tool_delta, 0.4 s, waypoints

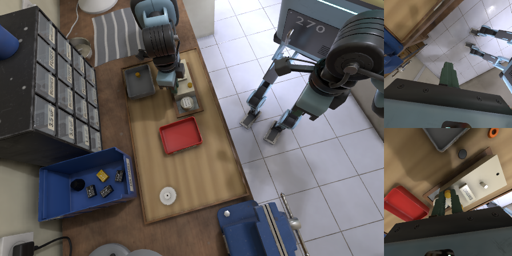R -114 569 364, 0 100 -1, 15 1 99, 14. L 220 447 202, 0 100 -1, 58 1 81, 0. Base. Camera 1532, -9 93 35, 100 9 0

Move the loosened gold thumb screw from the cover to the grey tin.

R500500500500500394496 L500500500500500500501 B500500500
